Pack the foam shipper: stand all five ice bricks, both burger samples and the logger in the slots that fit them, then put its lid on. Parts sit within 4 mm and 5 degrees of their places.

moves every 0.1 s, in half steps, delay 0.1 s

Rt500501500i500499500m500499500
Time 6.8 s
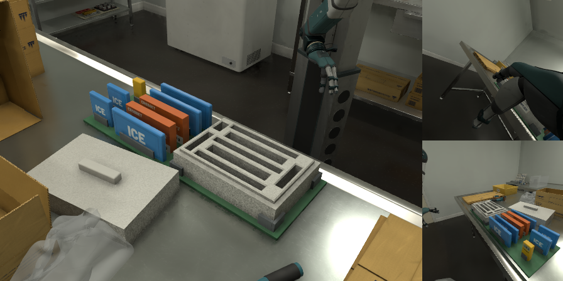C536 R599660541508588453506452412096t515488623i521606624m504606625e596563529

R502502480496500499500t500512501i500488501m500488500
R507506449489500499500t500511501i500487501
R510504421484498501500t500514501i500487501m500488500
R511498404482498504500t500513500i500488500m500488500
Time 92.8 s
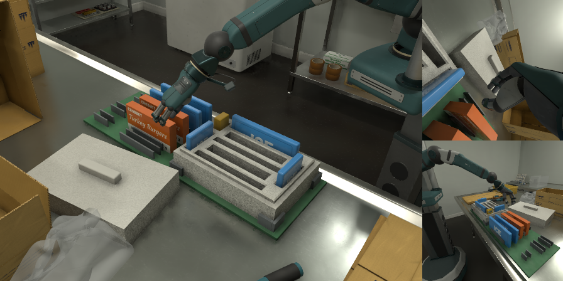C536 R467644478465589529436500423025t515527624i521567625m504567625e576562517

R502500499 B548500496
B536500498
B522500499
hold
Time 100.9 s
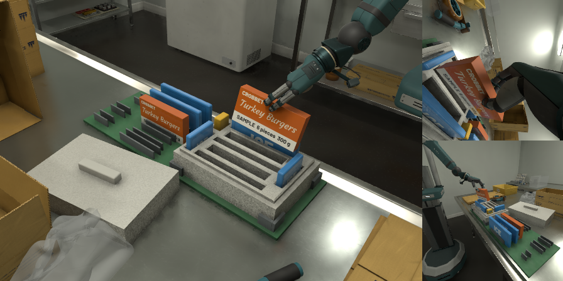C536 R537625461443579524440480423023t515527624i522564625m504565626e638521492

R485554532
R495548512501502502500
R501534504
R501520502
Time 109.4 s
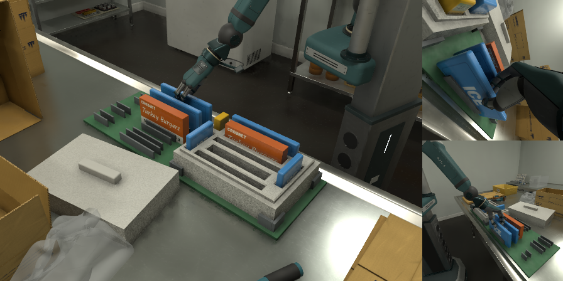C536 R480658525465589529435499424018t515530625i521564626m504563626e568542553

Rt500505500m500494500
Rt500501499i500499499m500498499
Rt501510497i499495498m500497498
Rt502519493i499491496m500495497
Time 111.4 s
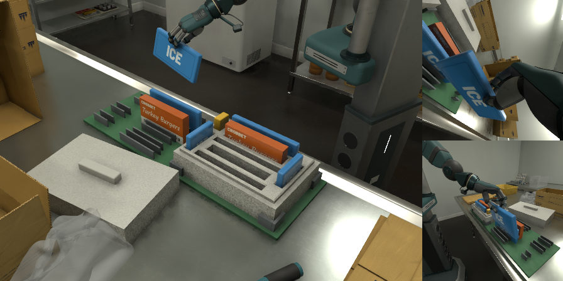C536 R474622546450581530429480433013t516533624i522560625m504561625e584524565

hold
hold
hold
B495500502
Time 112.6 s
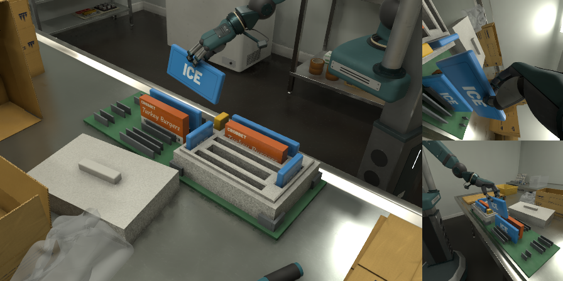C536 R494622506448581526434480428013t516533624i522560625m504561625e603524533

R502498499 B428499522
B430498522
B433498521
B437499518
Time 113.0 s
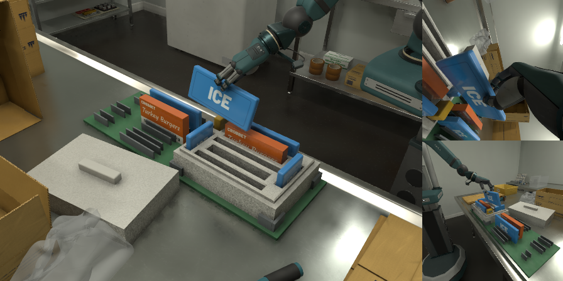C536 R514622472446581523439480423013t516533624i522560625m504561625e620524506

B443499515
B451499515
B461499513
R499498504 B471500508
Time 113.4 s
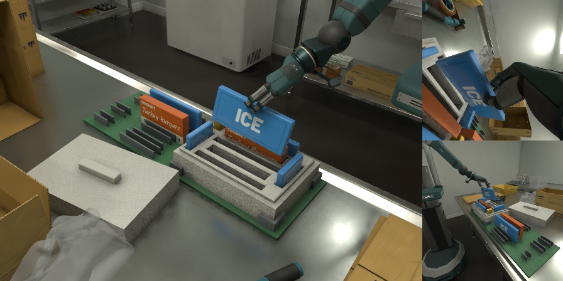C536 R530622449445581520442481421013t516533624i522560625m504561625e634524488

B482500504
hold
hold
hold
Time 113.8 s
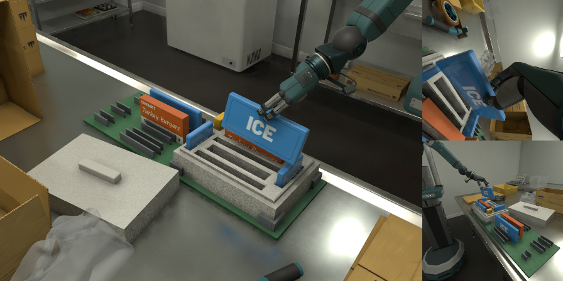C536 R533622445445581520442480421013t516533624i522560625m504561625e637524485

hold
hold
hold
Rt501522492i498487495m501492497
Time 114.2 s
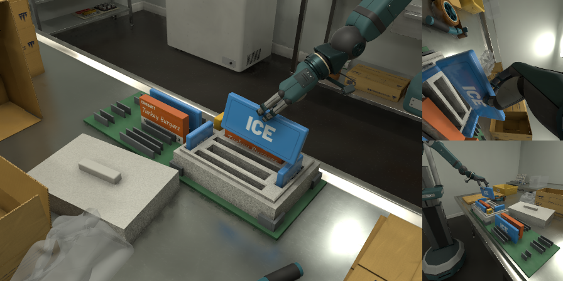C536 R533622445445581520443480421013t516533624i522560625m504561625e637524485

hold
hold
R493500530501504504500
R483508558502508506500
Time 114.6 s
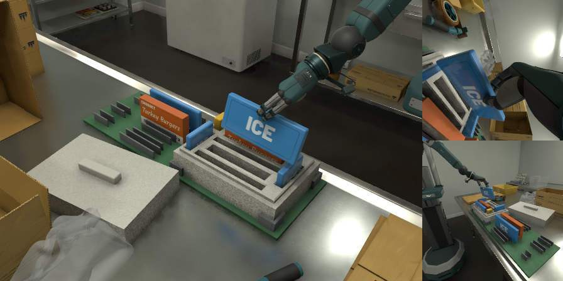C536 R532622447444580521442480421013t516533624i521560625m505561626e637524485

R480528563502508506500
R486546549503506503500
R494552527503504501500
R497546511501502502500
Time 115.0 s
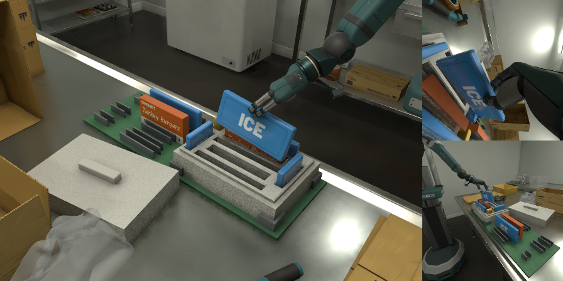C536 R529631457444579525439480424013t516533624i521560625m505561626e631528487

R501532504
R503522501
R503512501
R503510501
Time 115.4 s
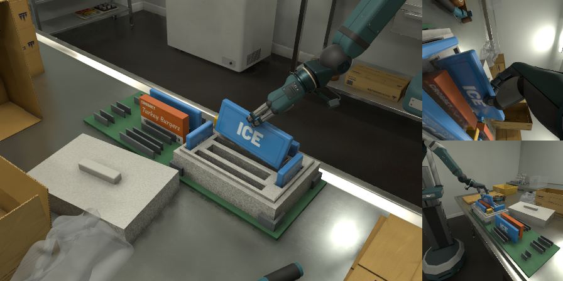C536 R529636457443578525439480424013t516533624i521560625m505561626e628530486

R503504503
R505502503
R506502498
R507506496
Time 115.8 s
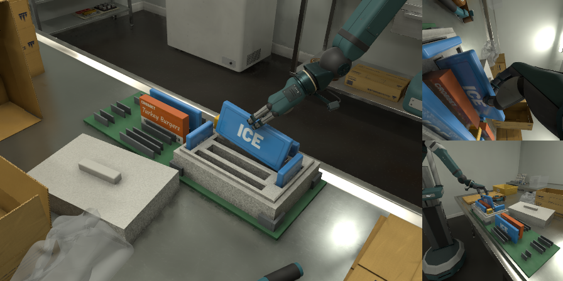C536 R530638457443578525439480424013t516533624i521560625m505561626e628531485

hold
R502502499500500500500
hold
hold
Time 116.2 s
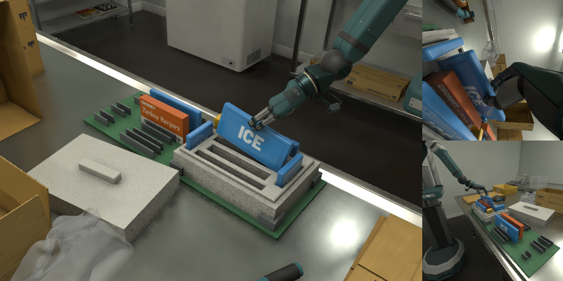C536 R530639457443579525439480424013t516533624i521560625m505561626e627531485

R496508495503498491500
R491520490505498484500
R482530491505500477500
R479534494505502477500
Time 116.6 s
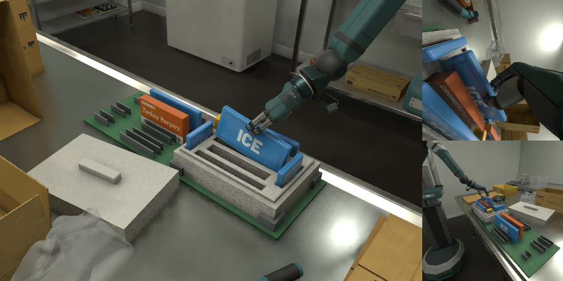C536 R528643456451583527437488423013t516533624i521560625m505561626e625534484

R480538496503502478500
R484538497502502480500
R491530499503502489500
R497518499
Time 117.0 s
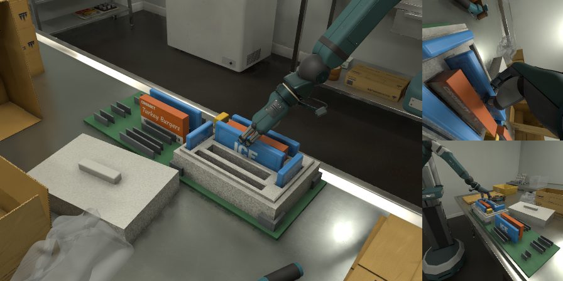C536 R525651455463588530435499424013t515533624i521560625m505561626e619540483

R502508499500500500500
R502500499
hold
hold
Rt500511496i500494498m500496498
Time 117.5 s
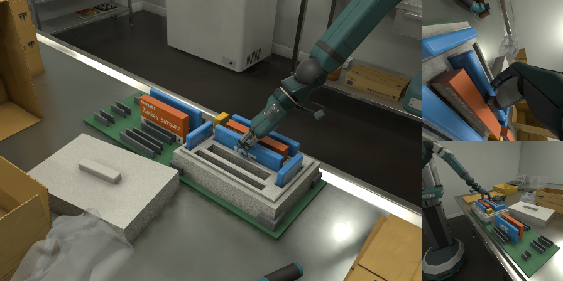C536 R525652455463588530435499424013t515533624i521560625m505561626e618541482

Rt501500500i500499500m500499500
Rt500498500i500502500m500502500
Rt500496500i500504500m500504500
R501500502t500495500i500506500m500506500
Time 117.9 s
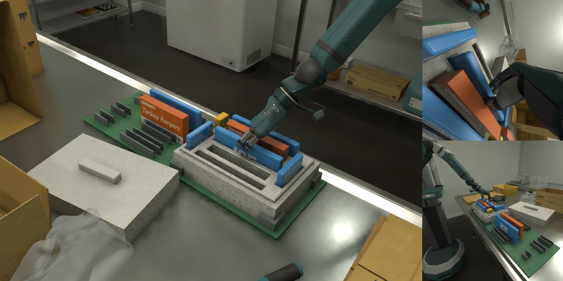C536 R525652455463588530435499424017t515530624i521563625m505563626e619540482

Rm500505500
Rt500495500i500502500m500502499
Rt499495500
R503492501t499494501
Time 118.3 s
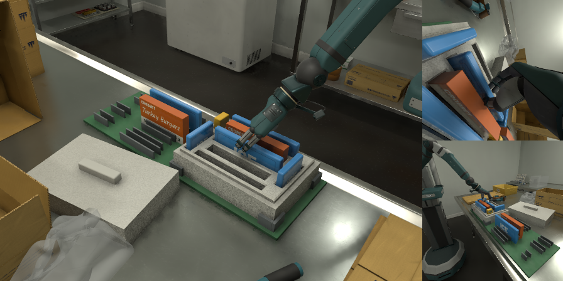C536 R525652455463588530435499424022t516530623i521567625m505567625e619541482

R503474501
R498458488500498500500t499494501
R493450464500496500500
R486462437499492498500t500501500
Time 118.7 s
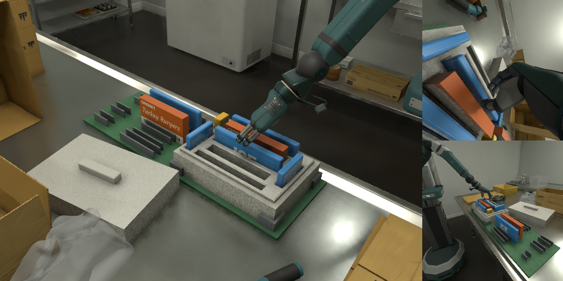C536 R524643451462588529437499422028t515523625i521567625m505567625e621538482

R481484414499488498500t500503499
R481502401499486498500
R484506398499486498500t500502500
R490506402499488498500
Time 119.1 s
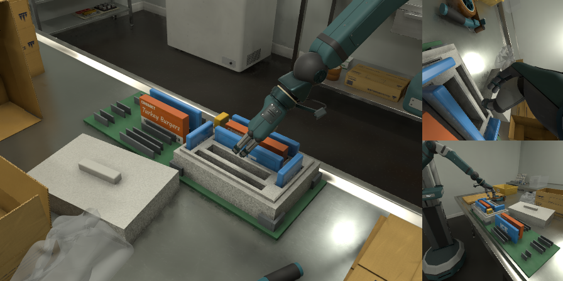C536 R520643434462589526443500418025t515526624i521567625m505567625e619543475

R493504414497490499500
R497504438498492501500
R500502468
hold
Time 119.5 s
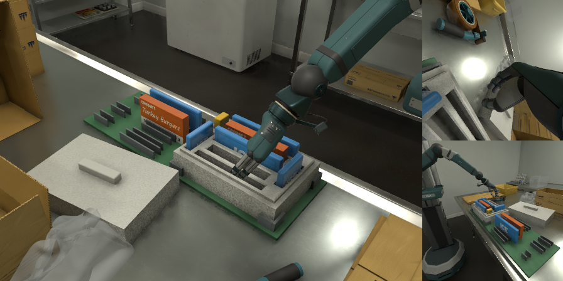C536 R519644421461589524448500415025t515527625i521567625m505567625e618548470

hold
R502498499
hold
hold
B506500498
